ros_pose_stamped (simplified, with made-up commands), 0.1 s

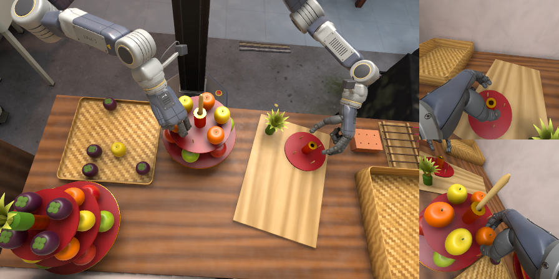R 527 17 189, 1 1 -100, 76 65 1, 40, tips 15 18 124, 24 72 125, 6 72 124, -10 42 56, -22 42 51. L 515 484 116, 27 -56 -79, -90 -43 -1, 65, tips 15 -7 125, 24 -87 125, 7 -86 126, -10 -40 66, -22 -39 60. Base. Camera 820 94 809, -37 3 -93, -6 100 6
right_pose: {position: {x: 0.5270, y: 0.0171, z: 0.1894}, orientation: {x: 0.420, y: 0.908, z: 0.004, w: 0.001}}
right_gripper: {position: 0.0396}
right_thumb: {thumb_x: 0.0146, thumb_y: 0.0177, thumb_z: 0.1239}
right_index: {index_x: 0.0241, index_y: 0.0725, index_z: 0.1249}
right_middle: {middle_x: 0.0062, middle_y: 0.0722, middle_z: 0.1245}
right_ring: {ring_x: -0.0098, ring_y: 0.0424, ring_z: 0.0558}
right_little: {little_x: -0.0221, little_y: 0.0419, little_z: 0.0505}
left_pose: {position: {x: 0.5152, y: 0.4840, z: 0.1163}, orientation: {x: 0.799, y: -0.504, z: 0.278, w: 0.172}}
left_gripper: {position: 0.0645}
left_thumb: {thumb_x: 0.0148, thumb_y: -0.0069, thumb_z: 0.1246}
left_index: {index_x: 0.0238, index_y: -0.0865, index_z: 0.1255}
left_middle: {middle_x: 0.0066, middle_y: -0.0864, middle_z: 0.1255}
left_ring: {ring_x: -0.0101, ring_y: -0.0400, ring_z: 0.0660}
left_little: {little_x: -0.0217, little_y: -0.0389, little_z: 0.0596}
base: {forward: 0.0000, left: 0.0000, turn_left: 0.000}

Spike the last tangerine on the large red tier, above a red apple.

right_pose: {position: {x: 0.5268, y: 0.0165, z: 0.1916}, orientation: {x: 0.420, y: 0.908, z: -0.001, w: -0.001}}
right_gripper: {position: 0.0252}
right_thumb: {thumb_x: 0.0156, thumb_y: 0.0237, thumb_z: 0.1229}
right_index: {index_x: 0.0231, index_y: 0.0695, index_z: 0.1239}
right_middle: {middle_x: 0.0062, middle_y: 0.0692, middle_z: 0.1235}
right_ring: {ring_x: -0.0099, ring_y: 0.0417, ring_z: 0.0562}
right_little: {little_x: -0.0217, little_y: 0.0419, little_z: 0.0505}
left_pose: {position: {x: 0.5159, y: 0.4841, z: 0.1161}, orientation: {x: 0.799, y: -0.504, z: 0.278, w: 0.173}}
left_gripper: {position: 0.0650}
left_thumb: {thumb_x: 0.0149, thumb_y: -0.0070, thumb_z: 0.1246}
left_index: {index_x: 0.0237, index_y: -0.0867, index_z: 0.1255}
left_middle: {middle_x: 0.0066, middle_y: -0.0866, middle_z: 0.1256}
left_ring: {ring_x: -0.0102, ring_y: -0.0399, ring_z: 0.0660}
left_little: {little_x: -0.0214, little_y: -0.0389, little_z: 0.0597}
